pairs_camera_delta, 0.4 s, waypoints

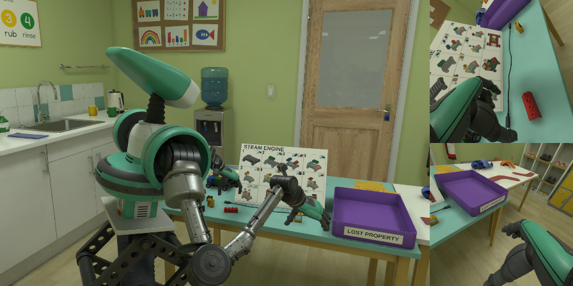R 298 262 1079, -2 79 62, 100 0 4, 96, tips 15 -12 123, 21 106 124, 4 106 125, -13 107 122, -28 104 102. L 69 228 1506, -5 88 47, -99 3 -16, 54, tips 15 1 125, 15 -94 125, 6 -43 74, -10 -40 66, -22 -39 59. Base. Camera 655, 1 -97 -23

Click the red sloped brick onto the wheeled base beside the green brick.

R: position x=+0 y=+0 z=+0 | L: position x=+5 y=+29 z=-17 rotation rx=+8.4 ry=+10.9 rz=+3.2 grip=+1 thumb thumb_x=-1 thumb_y=+1 thumb_z=-1 index index_x=+0 index_y=+0 index_z=+1 middle middle_x=+0 middle_y=+0 middle_z=+0 ring ring_x=+0 ring_y=+0 ring_z=+0 little little_x=+0 little_y=+0 little_z=+0 | base forward=+0 left=+0 turn_left=+0.0
